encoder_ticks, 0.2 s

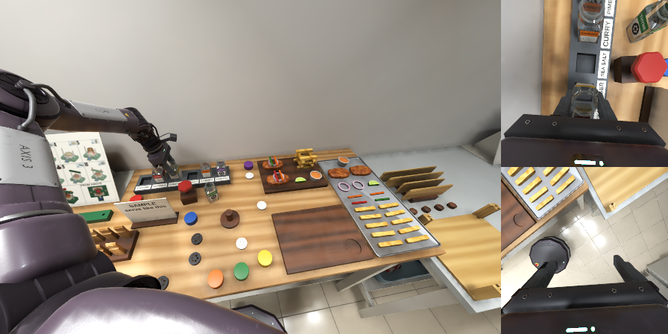R joints 6 130 -15 105 -72 37 103, 362 -506 269, 0 0 -100, 0 -100 0, 110. L joints -51 128 2 71 -26 46 57, 508 535 86, 11 -21 -97, -88 -48 0, 43. Torso joints 765. Base. Head 20 44. Camera 131 28 620, 67 25 -70, 34 -94 0
2120,3532,1880,3241,1231,2469,3223,110,1468,3503,2065,2861,1754,2575,2695,43,765,0,0,2048,2277,2553

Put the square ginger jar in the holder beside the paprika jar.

2120,3532,1880,3241,1231,2469,3223,110,1446,3499,2076,2855,1764,2568,2698,38,765,0,0,2048,2277,2553
